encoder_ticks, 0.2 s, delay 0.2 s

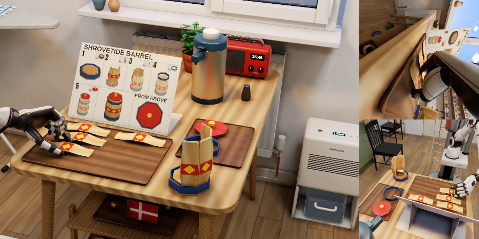R joints -27 33 106 -102 71 47, 663 44 775, 1 -82 -57, 100 0 1, 36, tips 21 27 176, 21 107 178, 9 62 105, -14 57 93, -30 56 84. Torso joints 361. Base. Camera -829 -774 1772, 85 23 -47, 28 -96 4
1736,2427,3249,888,2859,2579,36,21,27,176,21,107,178,9,62,105,-14,57,93,-30,56,84,361,0,0,2048

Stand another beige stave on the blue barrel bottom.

1736,2428,3249,887,2858,2579,17,22,41,175,22,91,176,9,62,100,-14,57,89,-29,56,80,361,0,0,2048
